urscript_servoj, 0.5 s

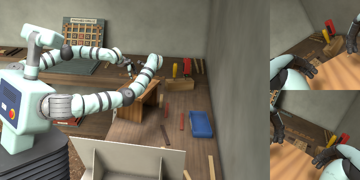R joints 92 35 -26 48 96 -83 27, 753 -122 218, -2 37 -93, 92 38 13, 53, tips 13 7 104, 18 72 106, 4 72 105. L joints 116 28 -80 65 83 -88 128, 711 -32 217, 27 -25 -93, -88 -47 -13, 55, tips 12 -6 105, 17 -73 105, 4 -73 105. Torso joints 140. Base. Camera -449 -1299 893, 62 67 -41, 74 -67 2
servoj([1.6099, 0.6177, -0.4599, 0.8311, 1.6772, -1.4466, 0.4710]) # right
rq_move(88) # right
set_thumb([0.013, 0.007, 0.104]) # right
set_index([0.018, 0.072, 0.106]) # right
set_middle([0.004, 0.072, 0.105]) # right
servoj([2.0323, 0.4867, -1.4029, 1.1402, 1.4539, -1.5432, 2.2358]) # left
rq_move(82) # left
set_thumb([0.012, -0.006, 0.105]) # left
set_index([0.017, -0.073, 0.105]) # left
set_middle([0.004, -0.073, 0.105]) # left
set_torso([0.140])
set_base([0.000, 0.000, 0.0000])

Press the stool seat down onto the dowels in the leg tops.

servoj([1.5295, 0.6217, -0.4635, 0.9096, 1.6477, -1.4004, 0.4763]) # right
set_thumb([0.013, 0.006, 0.104]) # right
set_middle([0.004, 0.073, 0.105]) # right
servoj([1.9786, 0.4931, -1.4233, 1.1803, 1.3922, -1.5102, 2.2733]) # left
rq_move(81) # left
set_base([0.000, 0.000, -0.0001])
